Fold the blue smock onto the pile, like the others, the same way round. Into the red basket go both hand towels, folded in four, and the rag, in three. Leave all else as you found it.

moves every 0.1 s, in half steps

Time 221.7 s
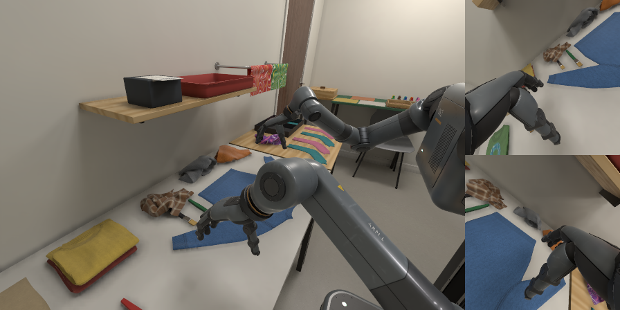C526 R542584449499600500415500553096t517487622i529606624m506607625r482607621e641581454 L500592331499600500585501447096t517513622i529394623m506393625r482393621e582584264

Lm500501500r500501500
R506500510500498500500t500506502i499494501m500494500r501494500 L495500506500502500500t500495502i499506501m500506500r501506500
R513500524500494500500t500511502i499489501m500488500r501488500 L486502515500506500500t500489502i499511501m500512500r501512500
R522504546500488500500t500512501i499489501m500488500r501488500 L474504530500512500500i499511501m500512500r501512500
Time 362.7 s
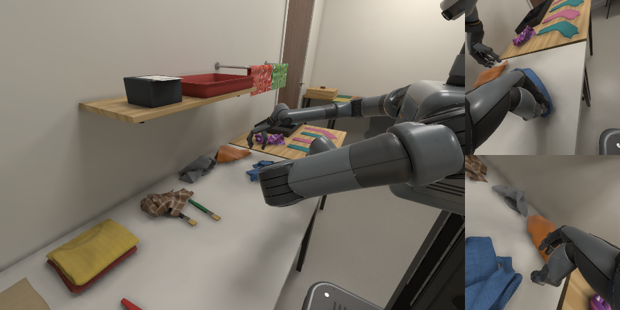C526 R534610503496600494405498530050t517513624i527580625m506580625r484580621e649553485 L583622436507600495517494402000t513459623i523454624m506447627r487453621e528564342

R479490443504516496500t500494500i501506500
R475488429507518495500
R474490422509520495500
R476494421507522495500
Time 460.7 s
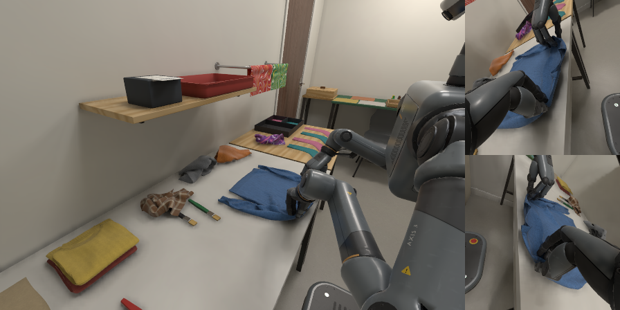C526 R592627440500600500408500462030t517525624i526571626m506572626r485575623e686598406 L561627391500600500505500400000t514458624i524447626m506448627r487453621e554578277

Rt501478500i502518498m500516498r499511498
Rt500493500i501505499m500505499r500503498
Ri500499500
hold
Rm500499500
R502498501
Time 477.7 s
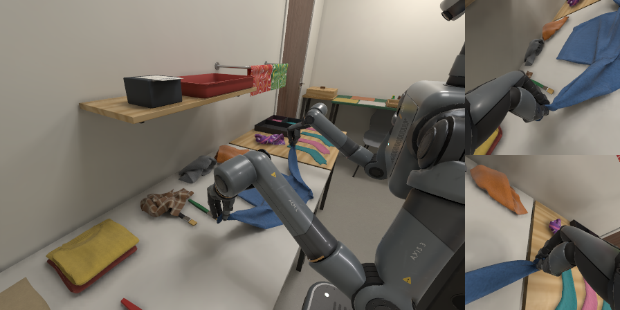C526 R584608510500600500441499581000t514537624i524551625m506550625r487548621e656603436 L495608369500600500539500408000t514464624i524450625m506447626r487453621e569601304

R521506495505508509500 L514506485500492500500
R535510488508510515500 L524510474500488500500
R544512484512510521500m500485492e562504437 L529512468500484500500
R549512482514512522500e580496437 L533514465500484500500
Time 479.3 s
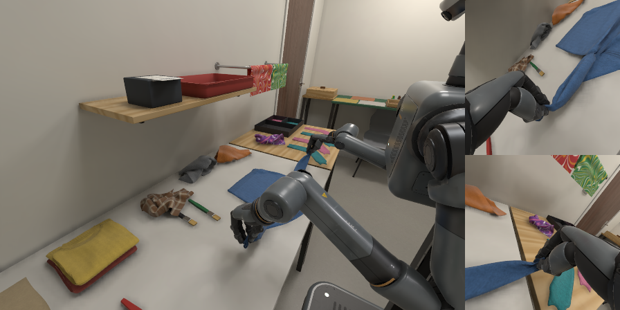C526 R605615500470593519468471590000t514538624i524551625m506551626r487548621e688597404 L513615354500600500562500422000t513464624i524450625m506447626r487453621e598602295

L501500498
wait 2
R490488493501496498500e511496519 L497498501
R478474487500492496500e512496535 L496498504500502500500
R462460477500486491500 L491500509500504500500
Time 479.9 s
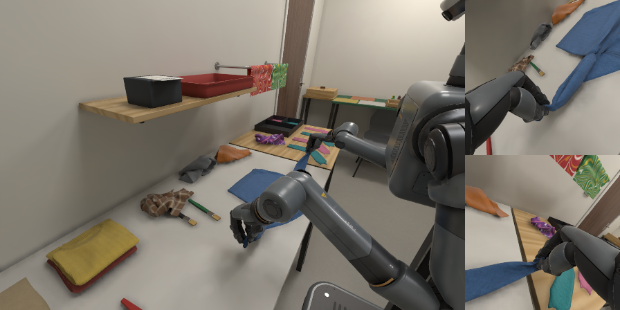C526 R603613498471594519465471589000t514538624i524551625m506551626r487548621e689597407 L512615354500600500562500422000t513464624i524450625m506447626r487453621e597603296

R450452471498482490500 L488500512500506500500
R445448466497482487500 L486500515500506500500
R447448463497482487500 L486500515500506500500
R447450458499480488500 L488500514500506500500
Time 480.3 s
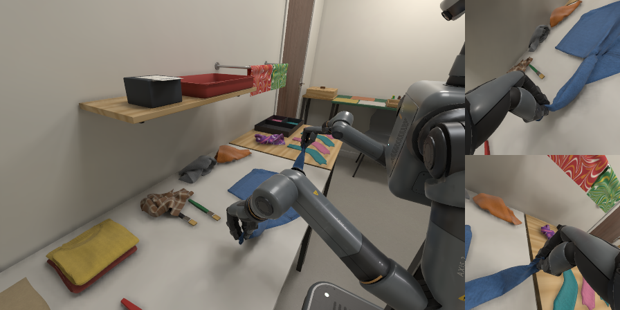C526 R592602491477596514451476584000t514538624i524551625m506551626r487548621e685599419 L509615357500600500559500419000t513464624i524450625m506447626r487453621e592603297

R448454456499480488500 L488498514500506500500
R447456454497480487500e399536506 L487498513500506500500
R448458452495478487500e366544474 L487500513500508500500
R444460446495474488500e406520518 L486500511500508500500
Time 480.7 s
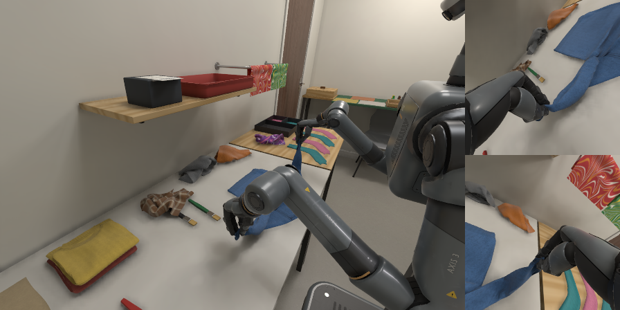C526 R581592481484598510437482575000t514538624i524551625m506551626r487548621e667605423 L507615361500600500554500416000t513464624i524450625m506447626r487453621e587603298

R446460447496474489500e439500555 L488500512500506500500
R451462449495476488500 L492498516500506500500
R451464447495476488500 L492498516502508501500
R449468441495476488500 L489500513502508501500
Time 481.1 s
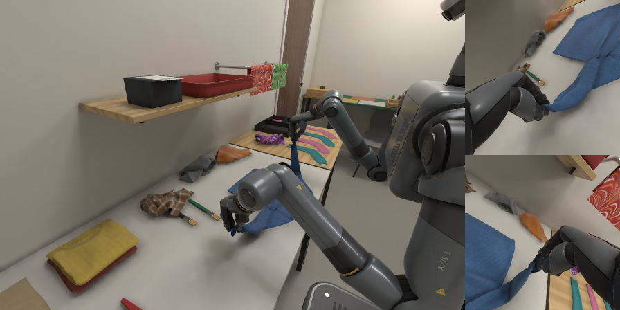C526 R570584469491599505423490562000t514538624i524551625m506551626r487548621e652604434 L505614364500600500550500413000t514464624i524450625m506447626r487453621e583603299

R448472439495474488500 L490500511500506500500
R450480438495474488500 L493500510500508500500
R453488437495474491500 L495500511500508500500
R455496433497474496500i498475487e464490514 L495498511500506500500
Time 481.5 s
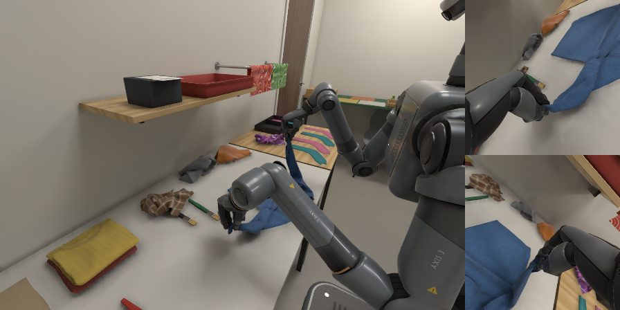C526 R560580455499600501412499547000t514538624i524551625m506551626r487548621e638601438 L503615366500600500545500411000t514464624i524450625m506447626r487453621e580603300

R454504430498474499500e476492508 L496498509500506500500
R456508431498474499500e479496498 L496500507500508500500
R456510431500474500500e478496494 L496500507500508500500
R457514430499474502500e485492513 L497500510500508500500
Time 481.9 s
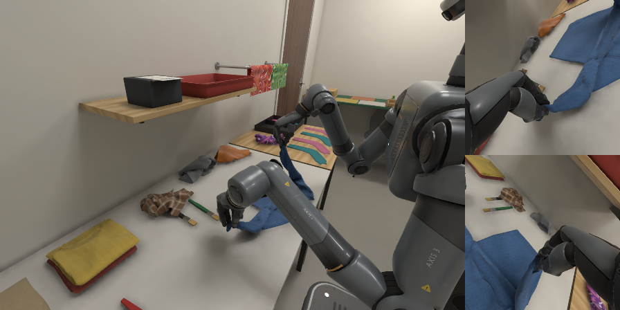C526 R550581440500600501404500529000t514538624i524551625m506551626r487548621e633600439 L502615368500600500540500408000t514464624i524450625m506447626r487453621e577602300

R456516431497476501500e487490518 L497500510500508500500
R458522435497478501500 L498500508500508500500
R460530436499478502500 L498500508500506500500
R464538438500480500500 L496500507500506500500
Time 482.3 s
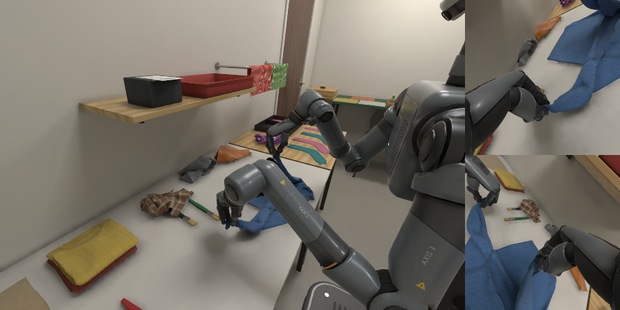C526 R541586425500600500401500512000t514538624i524551625m506551626r487548621e629598440 L501615370500600500535500406000t514464624i524450625m506447626r487453621e575602301

R466542443500482500500 L499500506500508500500
R471538455499486502500 L500500504
R479528470499490502500e501498507 L500500504500504500500
R492516485e500496513
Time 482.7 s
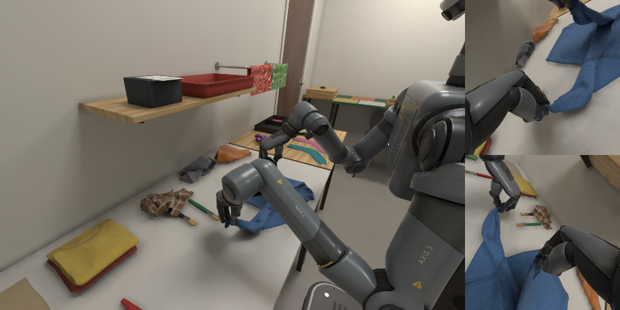C526 R535594415500600501400500501000t514538624i524551625m506551626r487548621e628598439 L501615371500600499531500405000t514464624i524450625m506447626r487453621e573601301

Re503498508
R500500500497498501500 L500498500
hold
R500500500500500500500
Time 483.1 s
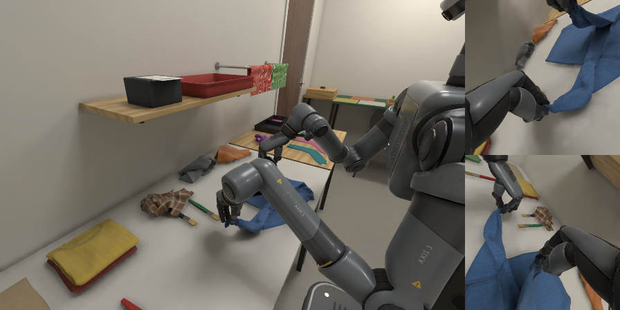C526 R534594415500600500400500500000t514538624i524551625m506551626r487548621e629598440 L501614371500600499531500405000t514464624i524450625m506447626r487453621e573601301

hold
hold
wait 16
R498506495500498500500 L498500499
R495512487 L497500496
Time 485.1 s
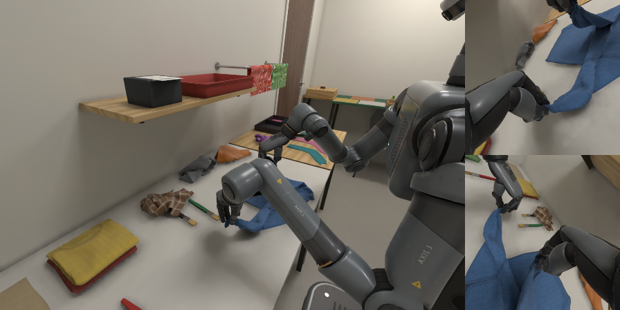C526 R534595414500600500400500500000t514538624i524551625m506551626r487548621e629598440 L501615371500600499531500405000t514464624i524450625m506447626r487453621e573601301

R491520478500496500500 L495500493
R487526471500496500500 L493500492
R486528469500494500500 L491500491
R486530469500494500500 L491500491
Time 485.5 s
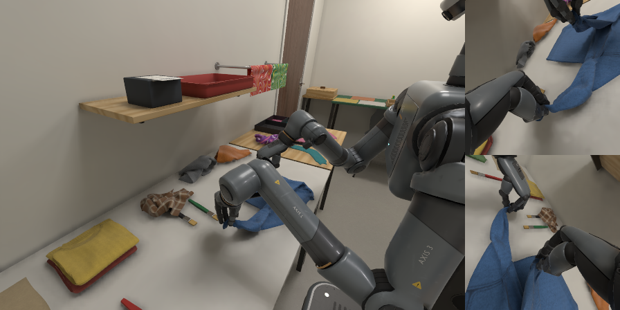C526 R532600409500600500400500497000t514538624i524551625m506551626r487548621e628599439 L499615369500600499531500405000t514464624i524450625m506447626r487453621e572601301

R486530469e495496506 L493500492
R488530470e493492519 L493498492
R489530472e495494511 L493498492
R489528472 L493500492
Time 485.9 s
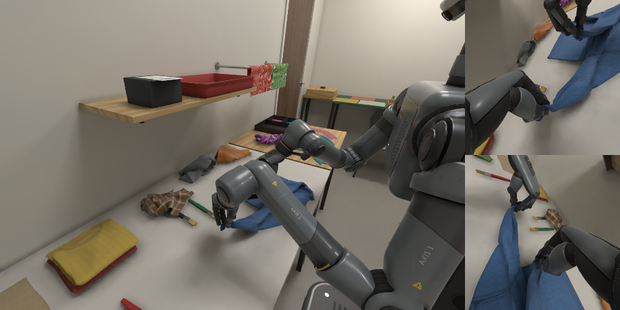C526 R529607403500600500400500495000t514538624i524551625m506551626r487548621e627598440 L498614368500600499531500405000t514464624i524450625m506447626r487453621e571601300

R492524476 L493500492
R495518482 L495500493
R498508490
hold
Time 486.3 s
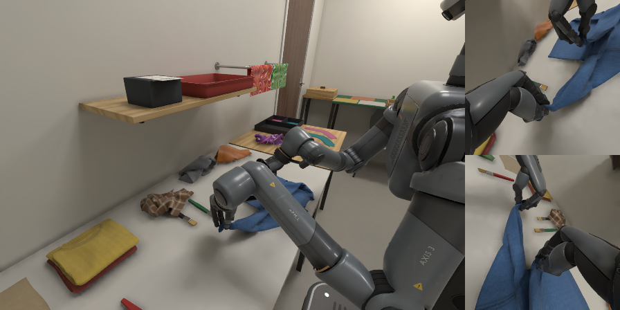C526 R528611399500600500400500495000t514538624i524551625m506551626r487548621e626598438 L496614366500600500531500405000t514464624i524450625m506447626r487453621e571600300

hold
R500500500500498500500
hold
hold
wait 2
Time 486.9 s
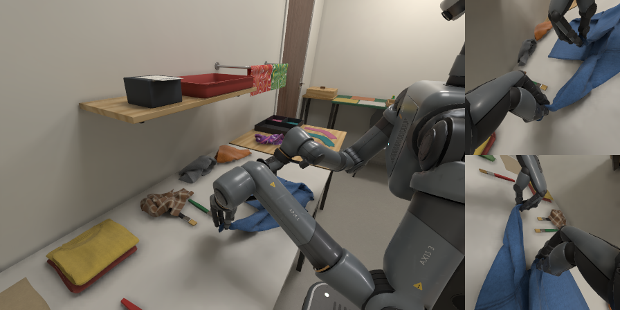C526 R528611399500600500400500495000t514538624i524551625m506551626r487548621e626598439 L496614366500600499531500405000t514464624i524450625m506447626r487453621e571600300

hold
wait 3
R495506491e490494511
R486514482e482486518
R477518484500502500500e475486510
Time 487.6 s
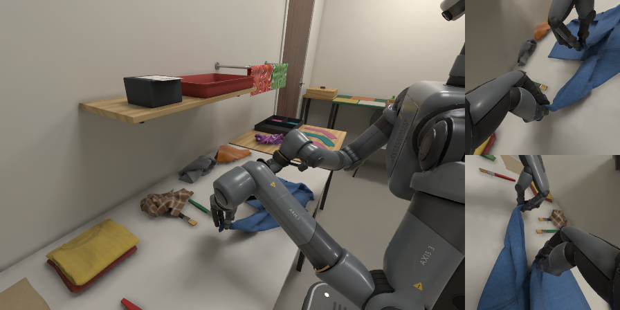C526 R526613396500600500400500495000t514538624i524551625m506551626r487548621e624597440 L497614366500600499531500405000t514464624i524450625m506447626r487453621e571601300

R468516493500506500500e472484506
R463510515500506500500e476486508
R462502537499506502500e483486512
R465500548499508502500
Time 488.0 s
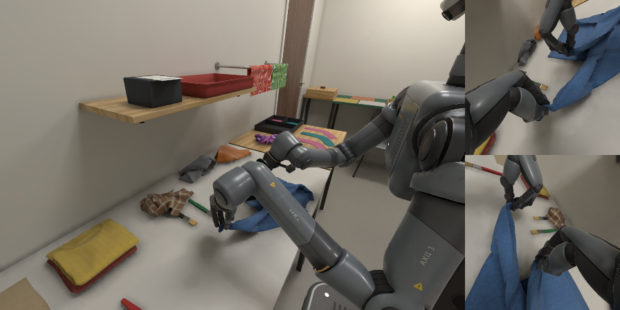C526 R518614401500600500400500500000t514538624i524551625m506551626r487548621e619594442 L496614366500600499531500405000t514464624i524450625m506447626r487453621e571600300

R470500552499508502500
R477500556502510505500
R483500556506514510500
R491502558507516512500
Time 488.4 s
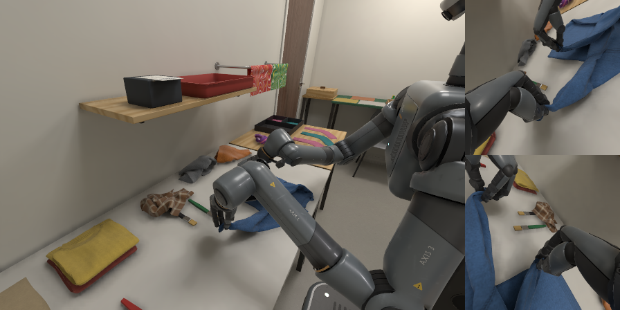C526 R513615413495600503401495509000t514538624i524551625m506551626r487548621e619592445 L496615366500600499531500405000t514464624i524450625m506447626r487453621e571600300

R499502557507514512500
R502504559505512512500
R505504558505512512500
R509504558507514512500
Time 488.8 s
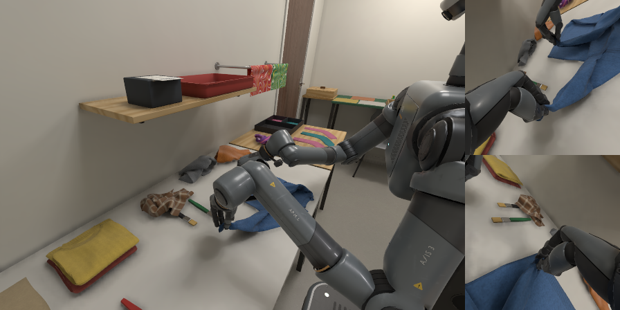C526 R513615426487599508403486518000t514538624i524551625m506551626r487548621e625593448 L496615366500600499531500405000t514464624i524450625m506447626r487453621e571600300

R510504556506514514500
R513508555506514514500
R515510556505514513500
R517514555505514513500e541506511
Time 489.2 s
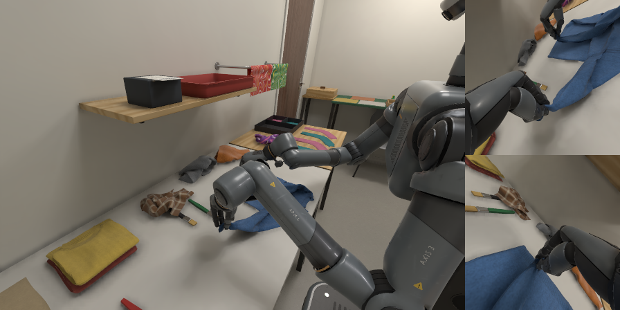C526 R516617438478597513407475527000t514538624i524551625m506551626r487548621e634595450 L497614366500600499531500405000t514464624i524450625m506447626r487453621e571600300

R520518554505514513500e542506510
R521522553505512513500e544506502
R520522550505512513500e542506496
R518518540504510511500e535506497
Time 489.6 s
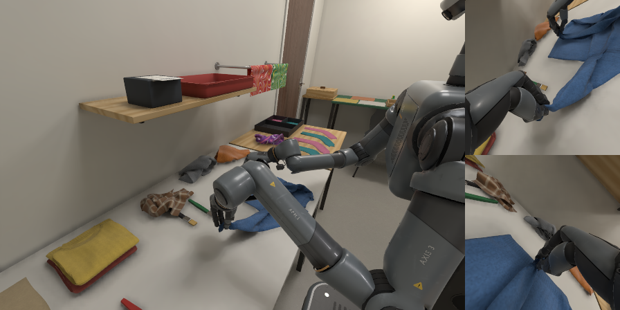C526 R520621449470594519413465535000t514538624i524551625m506551626r487548621e643596451 L496614366500600499531500405000t514464624i524450625m506447626r487453621e571600300

R514514527503508508500
R507508512
R503502504
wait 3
Rt507529486i499486493m500494495r499507501
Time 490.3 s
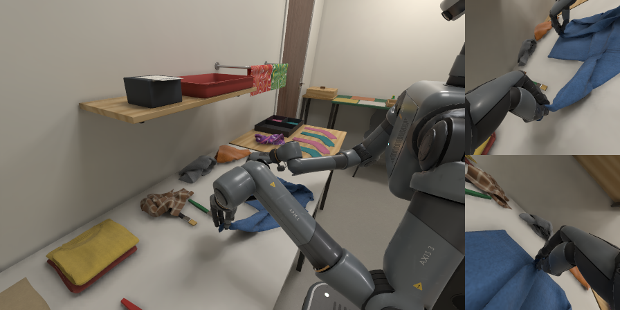C526 R521622452468593520415463537000t514538624i524551625m506551626r487548621e646597450 L497614366500600499531500405000t513464624i524450625m506447626r487453621e571600300

Rt504502497i501507499m500511498r499514501
Rt503483500i502520501m500520499r498522500
Rt503477501i502524500m500518500
Rt501477501i502520499m500516500r499509499
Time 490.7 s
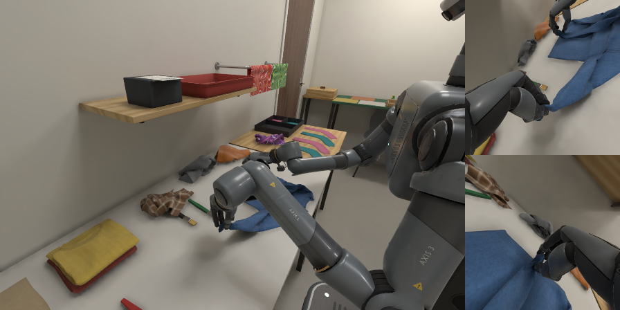C526 R521622452468593520415463537024t517527623i525568626m506568625r486567621e646597450 L496614366500600499531500405000t513464624i524450625m506447626r487453621e571600300

Rt500490500i501508499m500508500r499508500
Rt500498500m500504500
Ri500499500
Rt500502500
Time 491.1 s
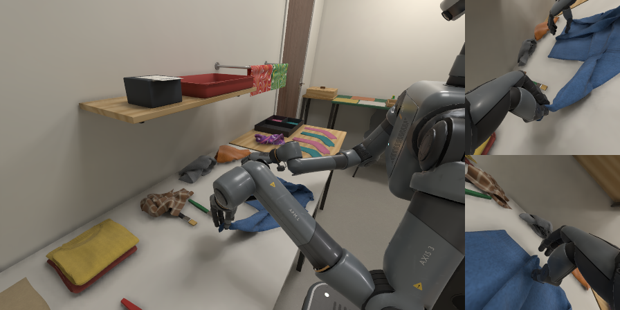C526 R521622452468593520415463537041t517518624i526575624m506576625r485575621e646597450 L496614366500600499531500405000t513464624i524450625m506447626r487453621e571600300

Ri500499500
hold
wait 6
R496488503
R493474505498500499500
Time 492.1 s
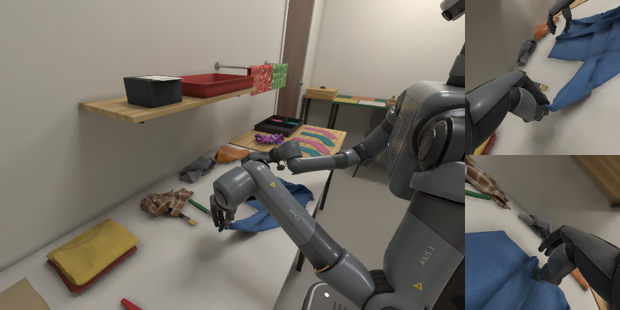C526 R521621453468593520415463537040t517518623i526575624m506576625r485575621e646597450 L497614366500600499531500405000t513464624i524450625m506447626r487453621e571600300

R490458511497500496500
R489446517
R493444523498494495500
R500450527498486490500
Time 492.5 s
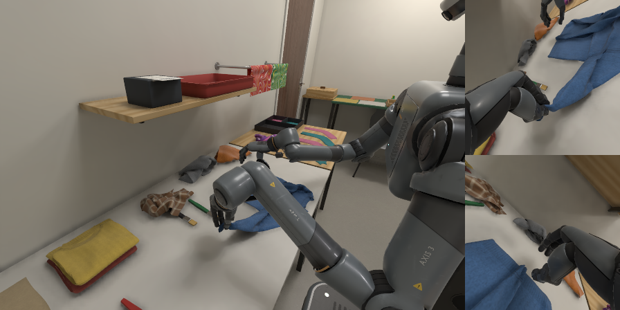C526 R519610456471594518412467535040t517519623i526575624m506576625r485575621e642594455 L496615366500600499531500405000t513464624i524450625m506447626r487453621e571600300

R509456536501480489500
R516462544501476489500e513454560
R520468550501478489500
R525474553501480489500
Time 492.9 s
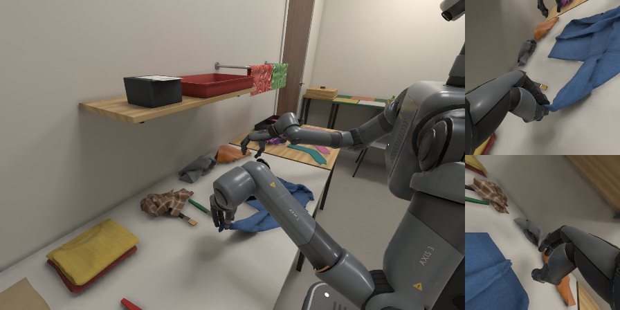C526 R523603466476596514405474519040t517519623i526575624m506576625r485575621e644585466 L497615366500600499531500405000t513464624i524450625m506447626r487453621e571601300

R527482554500482491500
R530486553499484493500 L500500500
R532490553499484493500
R530494553502486492500
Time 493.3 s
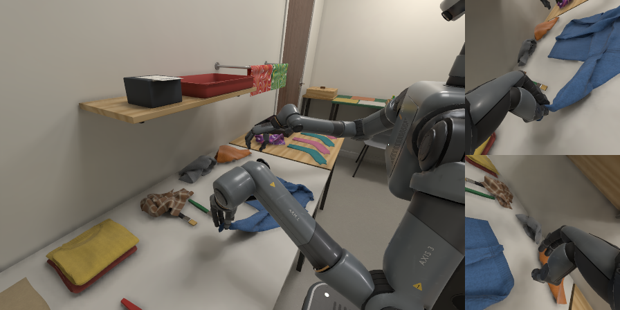C526 R529600477480597512402479507040t517519623i526575624m506576625r485575621e651576474 L497615366500600499531500405000t513464624i524450625m506447626r487453621e571601300

R525496544501490494500
R518498531500492496500
R511500514
R503500504
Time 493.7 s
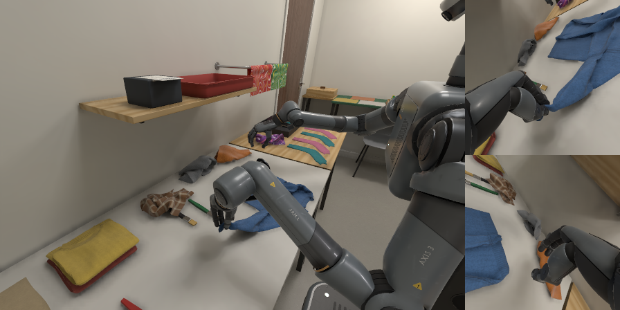C526 R533599483482598511402482503040t517519623i526575624m506576625r485575621e654572477 L497615366500600499531500405000t513464624i524451625m506447626r487453621e571601300

R500500500
hold
L502498501
R503498504500498500500 L507486508
R505498507 L514472516500502500500
R508498515501496498500 L523456527
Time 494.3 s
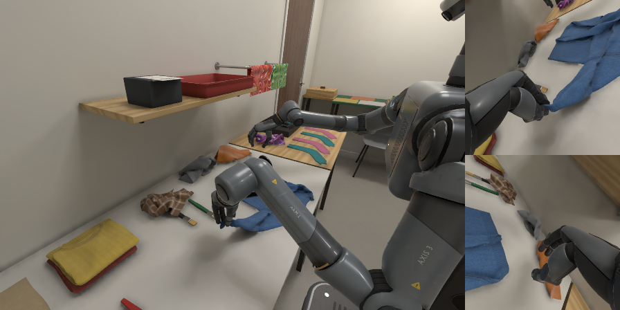C526 R533599483482598511402482502040t517519623i526575624m506576625r485575621e655571477 L498612368500600500530500405000t513464624i524451625m506447626r487453621e570601301

R511498519499494497500 L530446535500502500500
R513498520499492497500 L533444541500504500500
R513498520501492498500 L534446544e481500529
R513498520501494498500 L535448546501502498500
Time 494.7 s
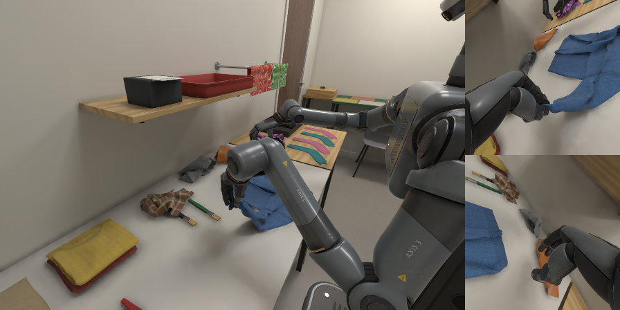C526 R536599487483598510401484496040t517519623i526575624m506576625r485575621e657568479 L505600376499600499528500404000t513464624i524451625m506447626r487453621e566600305

R513498520499494497500 L538452550501504498500
R513498520499494497500 L539456553500506500500
R513498520499492497500 L538460554500508500500
R513500520501492498500 L540460555500508500500
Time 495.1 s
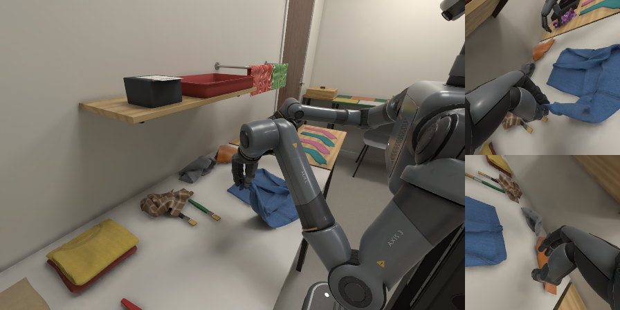C526 R538599492485598509401485492040t517519623i526575624m506576625r485575621e658565480 L513591387500600500525500403000t513464624i524451625m506447626r487453621e561599312

R512498521501494498500 L539462557500508500500
R513498520499494497500 L541466558501508498500
R513498520499494497500 L541470558501508498500
R513500520499494497500 L540474560500508500500e487492549
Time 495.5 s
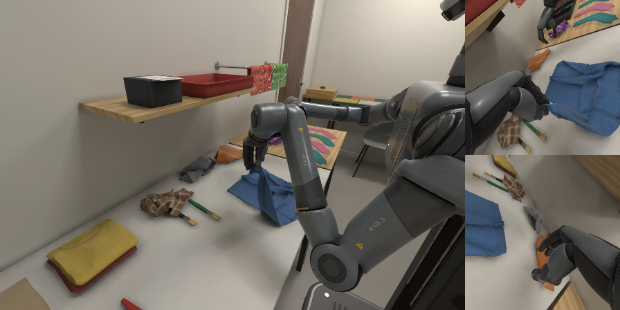C526 R541598496486599508402487487040t517519623i526575624m506576625r485575621e660562481 L522583400500600500519499402000t513464624i524451625m506447626r487453621e556597321

R513500520501492498500 L541478562502508501500
R513500520501492498500 L544486564502508501500
R512500521500494496500 L545492562500508500500
R511498519499494497500 L545498562500510500500e488488534
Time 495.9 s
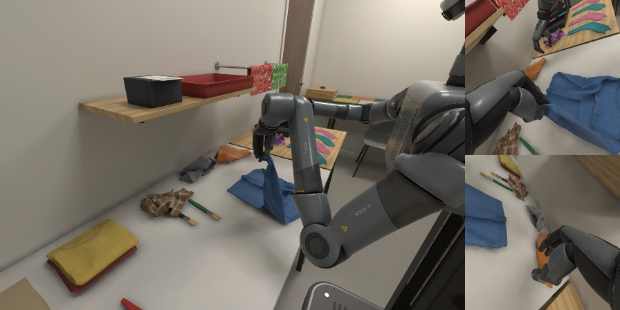C526 R544598500487599508402489482040t517519623i526575624m506576625r485575621e660560482 L531580414500600500513500401000t513464624i524451625m506447626r487453621e554595331

R511498519501492498500 L545504562501512498500e477482520
R513500520501492498500 L543510561501512498500e481484520
R513500520499494497500 L543512561502512501500e491488527
R513500520499494497500 L545514562502512501500e484482523
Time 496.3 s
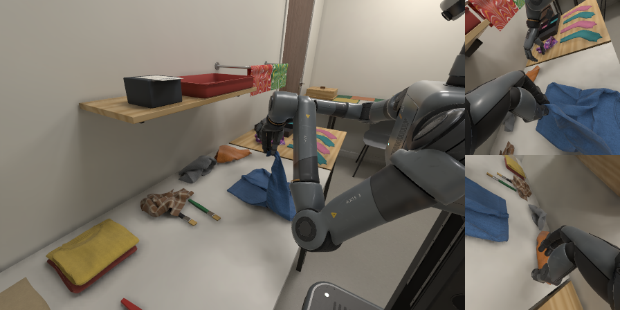C526 R546598505488599507403490476040t517519623i526575624m506576625r485575621e660559483 L541582427500600500504500400000t513464624i524451625m506447626r487453621e550592337

R513500520499492497500 L545518562501512498500e482480522
R513500520499492497500 L542524559501510498500e494488526
R513502520500492496500 L541530558502508501500e493488523
R513502520500492496500 L540536555502508501500e487484518
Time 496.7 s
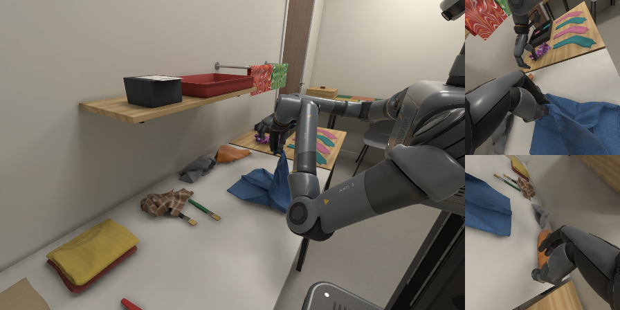C526 R549598509490599506405492471040t517519623i526575624m506576625r485575621e659558483 L550587440500600499497499400000t513464624i524451625m506447626r487453621e547588342

R511502519499492497500 L537540552501506498500e483480516
R511502519499494497500 L536544549501506498500e485482517
R513502520501494498500 L536546549502508501500e497488521
R513502520501492498500 L537550547502508501500e495484520
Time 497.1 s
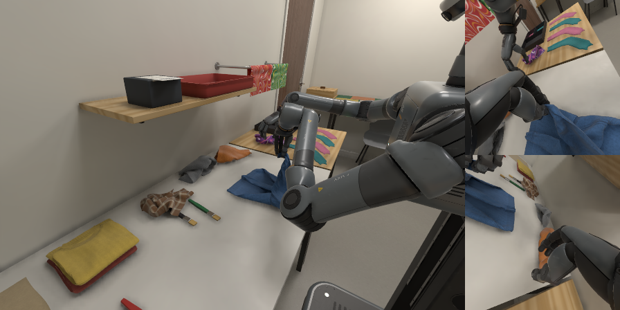C526 R552599513491599506406494466040t517519623i526575624m506576625r485575621e658557484 L558596451500600499492499400000t513464624i524451625m506447626r487453621e545584347

R513500520499492497500 L537550543503506499500e485476517
R510502516499494497500 L526544533503504499500e482476514
R505502512 L516532521500504500500e492488512
R503500504500498500500 L509516509500502500500e501496507
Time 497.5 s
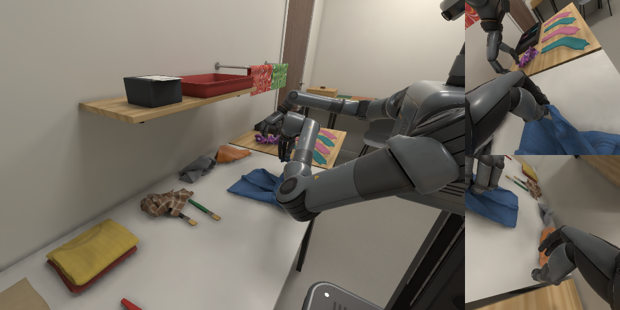C526 R554600517492600505408495462040t517519623i526575624m506576625r485575621e657557484 L564605459500600499488499401000t513463624i524451625m506447626r487453621e542580350

hold
L501500498
hold
hold
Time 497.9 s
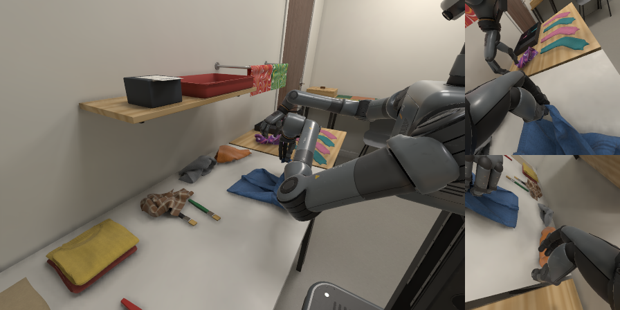C526 R554599517492600505408494461040t517519623i526575624m506576625r485575621e657556484 L565606459500600500488500401000t513463624i524451625m506447626r487453621e543580350

hold
R500500500
hold
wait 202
L490506506
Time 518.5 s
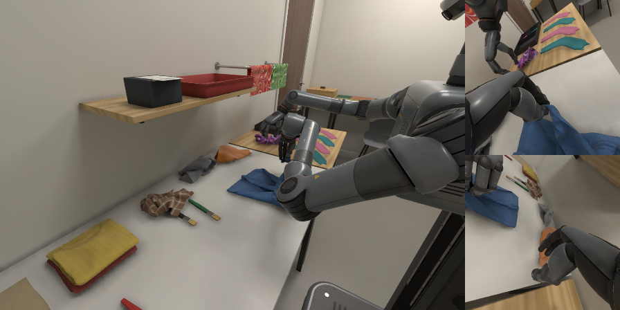C526 R554599517492600505408494461040t517519623i526575624m506576625r485575621e657556484 L565606459500600500488500401000t513463623i524450625m506447627r487453621e543580350

L480514514
L467522522e493488510
L456526525e487482509
L446522518503498504500
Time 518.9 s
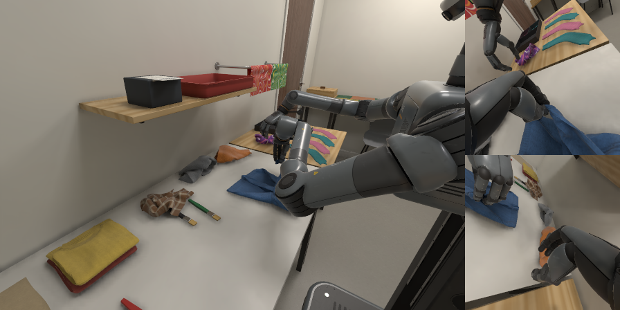C526 R554600517492600505408494461040t517519623i526575624m506576625r485575621e657557484 L558610463500600500488499401000t513463623i524450625m506447627r487453621e541577352

L442514509506494505500
L440508495505492507500
L443508485504494506500
L442508478505494507500
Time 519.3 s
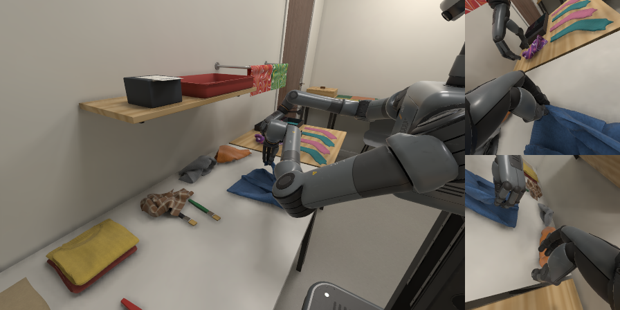C526 R554599517492600505408494461040t517519623i526575624m506576625r485575621e657557484 L545613463495600503492502400000t513463623i524450625m506447627r487453621e539577349

L444508474505494507500
L444508473504494506500
L445510471504494506500m500517490
L449514468504494506500
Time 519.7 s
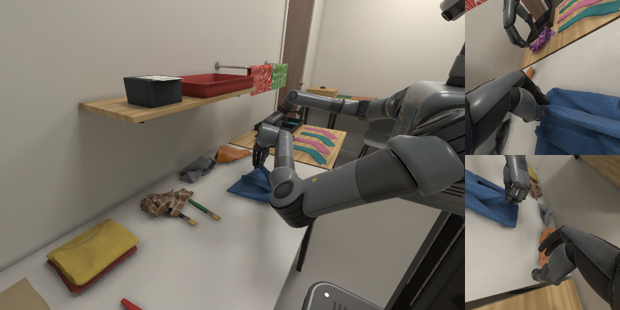C526 R554599517492600505408494461040t517519623i526575624m506576625r485575621e657557484 L533615458490599506496505400000t513463623i524450625m506447627r487453621e537578342

L450518466504494506500
L451520465506494505500
L453522464506494505500
L456522463504494504500
